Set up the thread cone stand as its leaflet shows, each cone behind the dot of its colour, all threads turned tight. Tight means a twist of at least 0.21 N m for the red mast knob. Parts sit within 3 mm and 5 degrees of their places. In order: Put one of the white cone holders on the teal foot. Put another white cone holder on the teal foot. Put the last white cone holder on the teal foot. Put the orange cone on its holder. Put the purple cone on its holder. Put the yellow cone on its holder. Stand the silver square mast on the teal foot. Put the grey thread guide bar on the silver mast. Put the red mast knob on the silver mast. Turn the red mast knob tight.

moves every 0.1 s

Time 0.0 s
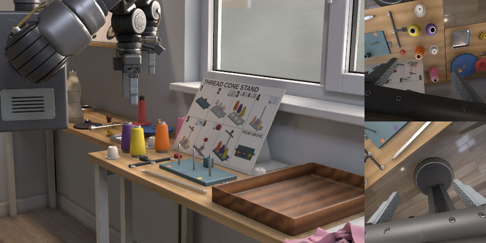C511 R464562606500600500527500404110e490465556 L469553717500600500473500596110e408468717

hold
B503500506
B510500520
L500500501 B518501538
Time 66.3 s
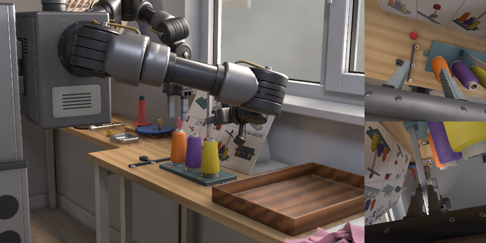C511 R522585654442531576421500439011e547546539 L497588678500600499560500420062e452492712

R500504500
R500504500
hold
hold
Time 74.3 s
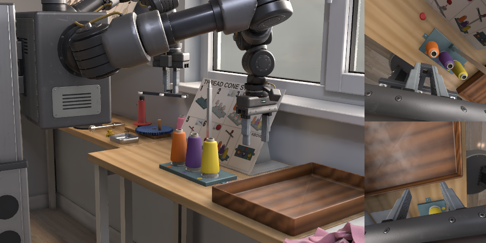C511 R551588591500600500420500440060e546496535 L493563663500600500587500450021e449476705

L524475479500519500500
L524476478500519500500
L524476479500518500500
L522478481500517500500
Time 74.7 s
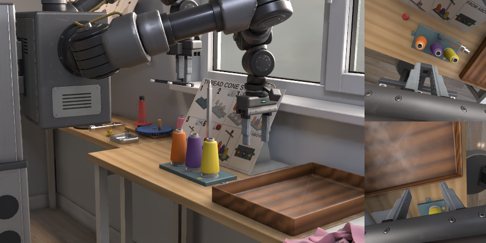C511 R551588591500600500420500440060e546496535 L503553655499600500570501429021e454470693

L517484486499513500500
L510490491499508499500
L505495496500504499500
L502497499
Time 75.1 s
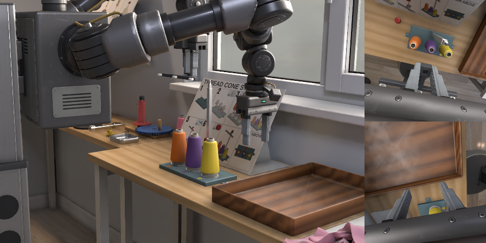C511 R551588591500600500420500440060e546496535 L507549651500600500562500421021e456467687

hold
hold
L500500500
L500500500
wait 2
L508500501
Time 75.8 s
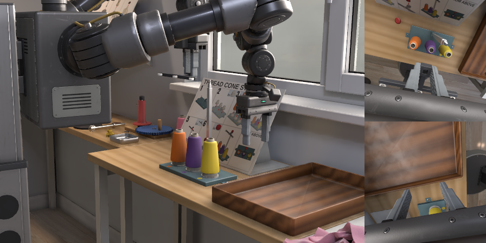C511 R551588591500600500420500440060e546496535 L507549651500600500562500422021e456467686

L517501503
L525501504
L528501505
L527501504
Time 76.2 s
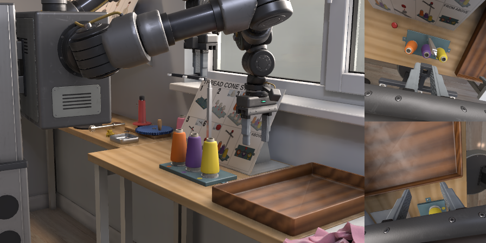C511 R551588591500600500420500440060e546496535 L516550653500600500562500422021e460469681

L523503504
L513505502
L505507501
L500508501
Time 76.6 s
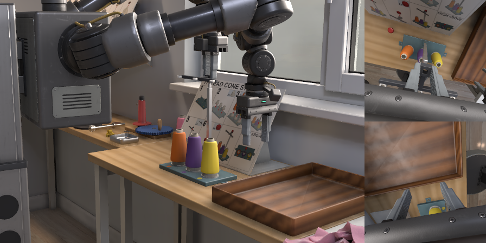C511 R551588591500600500420500440060e546496535 L523552654500600500562500422021e464471677

L499508500
L500505500
hold
hold
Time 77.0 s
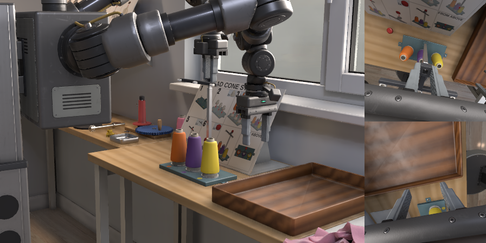C511 R551588591500600500420500440060e546496535 L523554654500600500562500422021e465473678

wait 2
L499500500
L499501500
L499503500
L499505500
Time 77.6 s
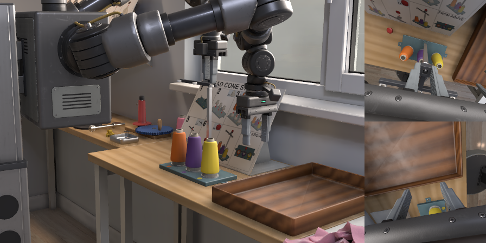C511 R551588591500600500420500440060e546496535 L522555654500600500562500422021e465473678

L500505500
L500505500
L500505500
L500505500
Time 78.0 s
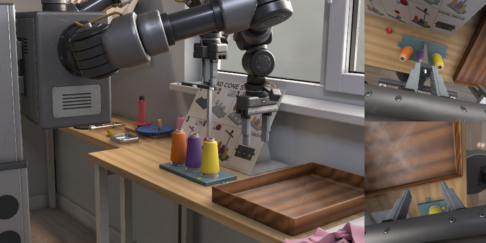C511 R551588591500600500420500440060e546496535 L522557654500600500562500422021e465474679

L500505500
L499504500
L499502500
L500500500
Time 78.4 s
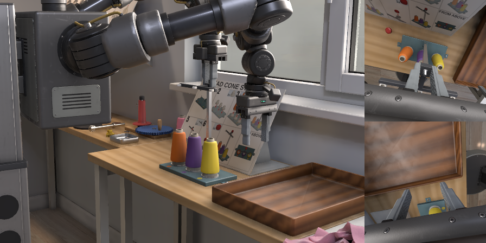C511 R551588591500600500420500440060e546496535 L522558654500600500562500422021e466475679

hold
hold
hold
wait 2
L500500500500500500517
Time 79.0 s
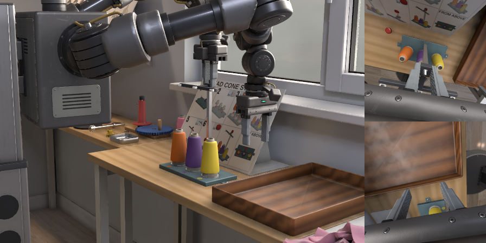C511 R551588591500600500420500440060e546496535 L522558654500600500562500422021e466475679

hold
hold
hold
L499497500
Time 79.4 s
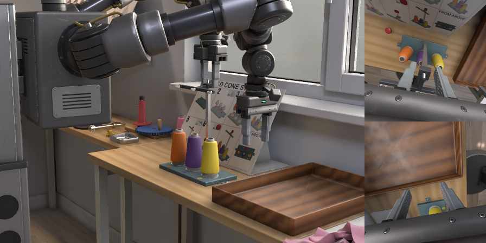C511 R551588591500600500420500440060e546496535 L522558654500600500562500422038e466475679

L499490500
L499479501
L498466503e488478491
L494463509500501500514e483472492
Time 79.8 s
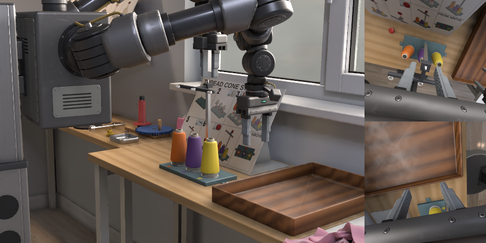C511 R551588591500600500420500440060e546496535 L522548655500600500562500422038e463470677

L488478519e482481507
L483500528e484494524
L480521534e486506536
L479533536
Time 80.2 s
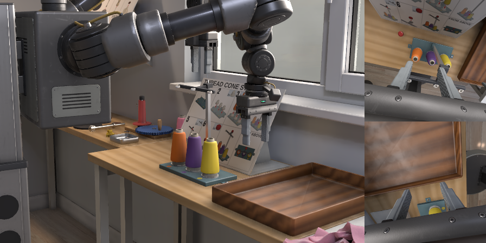C511 R551588591500600500420500440060e546496535 L515550666500600500561500421052e456466685

L479537534
L479537532
L479538531500501500500
L480541531
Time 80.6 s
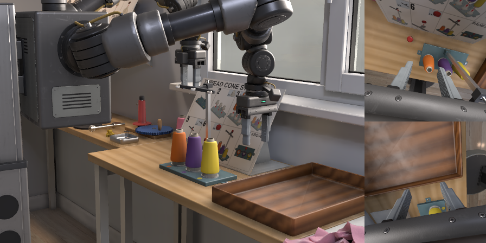C511 R551588591500600500420500440060e546496535 L506565679500600500561500421052e451474701

L482544529
L484545526e494525523
L486548522e496526520
L488548518e499533519
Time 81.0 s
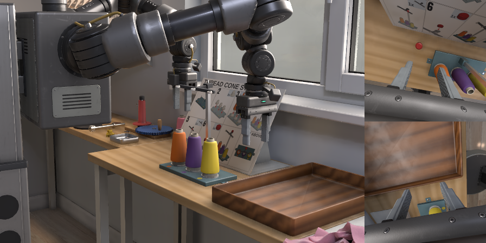C511 R551588591500600500420500440060e546496535 L500585690500600500561500421052e449485711

L490550515e501542520
L493551512500501500500
L495551509
L497546505
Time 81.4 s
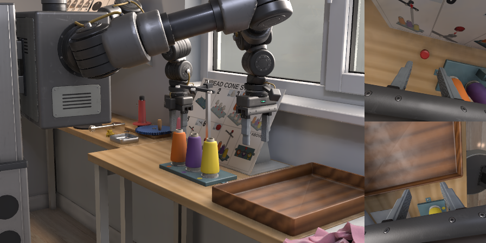C511 R551588592500600500420500440060e546496535 L497606694499600499560500420052e450501717

L498534501
L499520500
L500508500
hold
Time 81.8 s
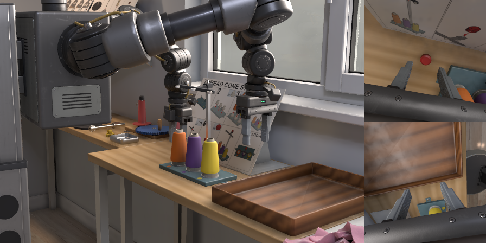C511 R551588591500600500420500440060e546496535 L496614695500600500560500420052e452509718

hold
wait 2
L500507500
L501515500e501517502
L501522499e502524502
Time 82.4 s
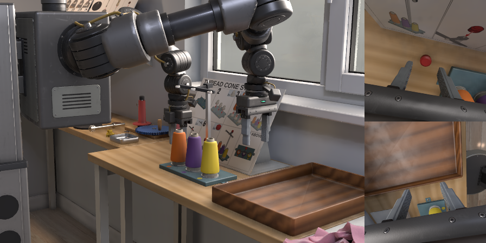C511 R551588591500600500420500440060e546496535 L497617694500600499560500420052e452512718

L501525500
L501521500
L500515500
L500507499
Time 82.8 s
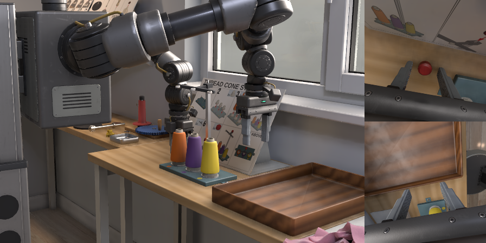C511 R551588591500600500420500440060e546496535 L497625695500600499560500420052e453519718

hold
L500500500
L500500500500500500460
L500500500500500500460
L500500500500500500460
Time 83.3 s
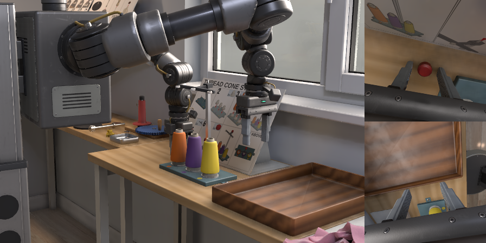C511 R551588591500600500420500440060e546496535 L497626694500600499560500420043e453520718

L499500500500500500460
L499500500500500500471
hold
L500498500
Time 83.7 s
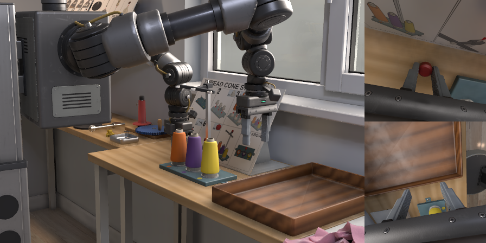C511 R551588591500600500420500440060e546496535 L497626694500600499560500420026e453520718

L500491500500499500500
L501481500
L501466499500497500500
L501453497500496500500
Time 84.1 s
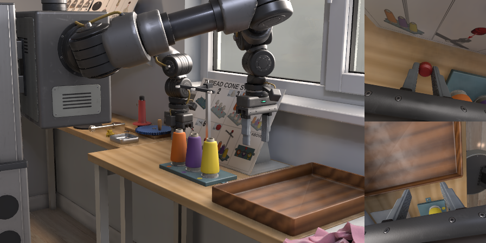C511 R551588591500600500420500440060e546496535 L497616694500600500562500422026e452515718

L502445495500494500500e494462498
L503444492500494501500
L505444488500494501500
L507445484500495500500
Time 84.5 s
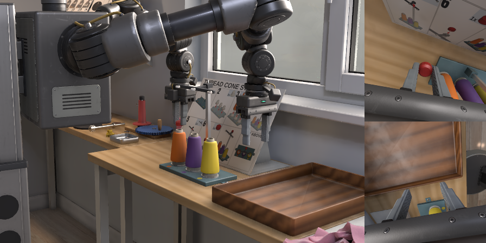C511 R551588591500600500420500440060e546496535 L499593690500600500569500427026e449500717

L509447481500495500500
L510449478500494501500
L512451474500494501500e507466476
L513453471500494500500e507460469
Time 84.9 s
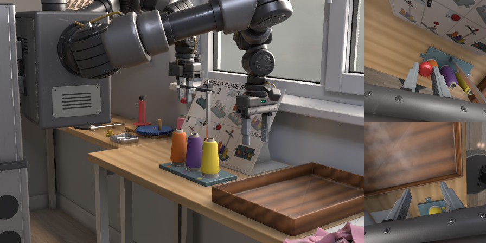C511 R551588591500600500420500440060e546496535 L503572681500600500574500433026e451486710

L515455468500494500500e508463466
L516459465500495500500e510471465
L517462462500495500500e510472460
L519465460499494500500e511474457
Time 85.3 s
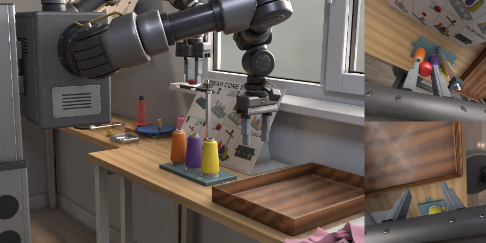C511 R551588591500600500420500440060e546496535 L510555666500600500580500439026e454472695

L519469458499494500500
L519476459500495500500
L514490470500497500500
L508503482500498500500
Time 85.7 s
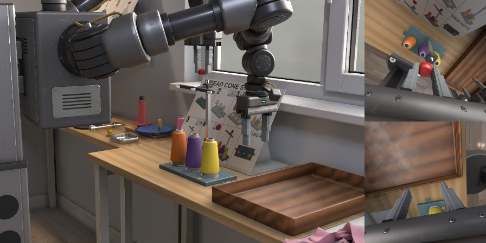C511 R551588591500600500420500440060e546496535 L517547651500600500583500445026e460467679

L503507493
L501504498
hold
hold
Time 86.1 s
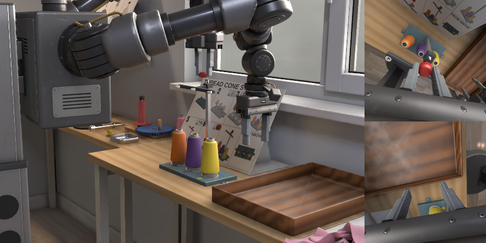C511 R551588591500600500420500440060e546496535 L517549650500600500584500445026e461468678

hold
hold
L500500501500499500500
hold
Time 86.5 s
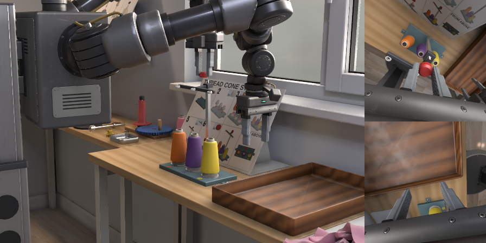C511 R551588591500600500420500440060e546496535 L518549650500600500584500446026e461468678

hold
L501500500
L502501501
L503503503
L504503504
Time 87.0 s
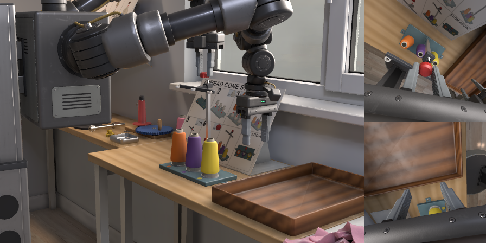C511 R551588591500600500420500440060e546496535 L518549651500600500584500446026e462469678

L505503503
L505502503
L504503503
L502503502
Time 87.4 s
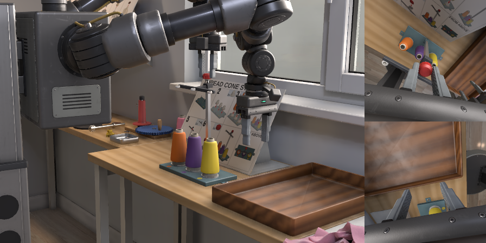C511 R551588591500600500420500440060e546496535 L520550652500600500584500446026e463470677

L501504501
L501505501
L500500500
hold
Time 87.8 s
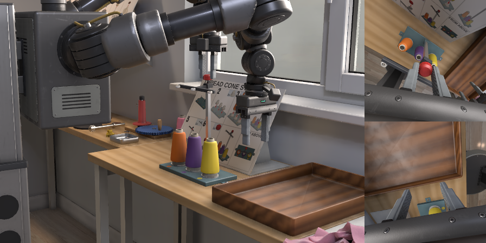C511 R551588591500600500420500440060e546496535 L521551652500600500584500446026e463470677

hold
hold
hold
hold
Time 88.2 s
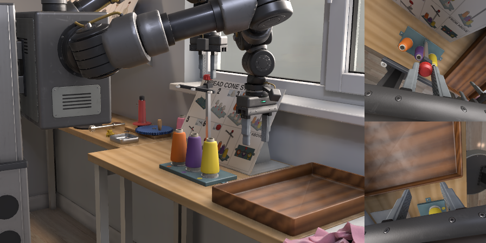C511 R551588591500600500420500440060e546496535 L521551652500600500584500446026e463470677

L499496499
L497493498
L493493496
L491496495
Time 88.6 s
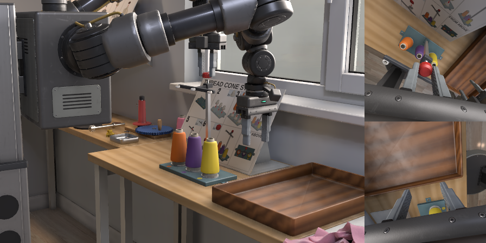C511 R551588591500600500420500440060e546496535 L519549651500600500584500446026e462469678

L493499497
L497500498
hold
hold
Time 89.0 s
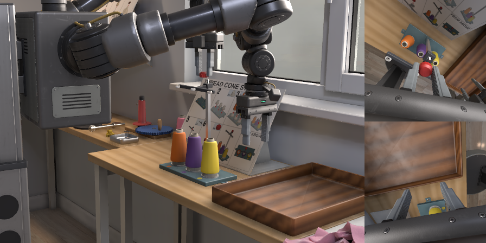C511 R551588591500600500420500440060e546496535 L518549650500600500584500446026e462469678

hold
hold
hold
L501500502
L503501503
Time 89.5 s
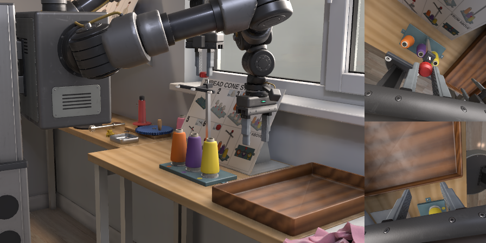C511 R551588591500600500420500440060e546496535 L518549651500600500584500446026e462469678

L504502503
L504503503
L504503503
L504502503
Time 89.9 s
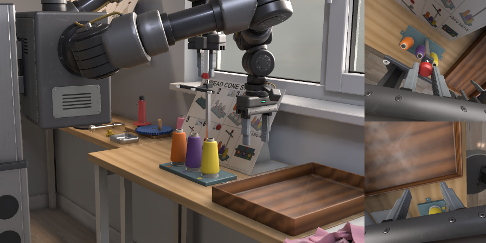C511 R551588591500600500420500440060e546496535 L520550652500600500584500446026e463470678

L503503503
L502504502
L501505501
L500500500
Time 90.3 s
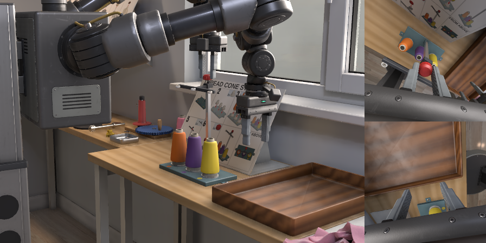C511 R551588591500600500420500440060e546496535 L521551653500600500584500446026e463471678

hold
hold
hold
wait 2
L500499500
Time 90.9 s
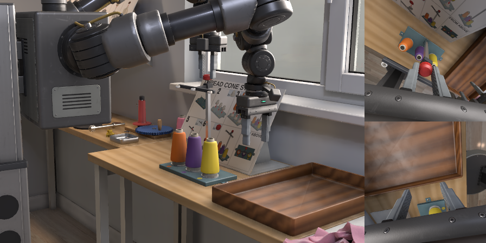C511 R551588591500600500420500440060e546496535 L520551653500600500584500446026e463470678

L499496499
L497494498
L494494496
L492496495e495493500
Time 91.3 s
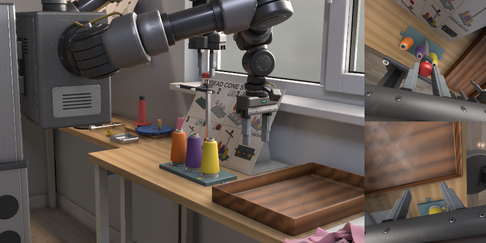C511 R551588591500600500420500440060e546496535 L519549652500600500584500446026e462469678

L494499496500501500500e495492498
L497500497e496494497
hold
hold
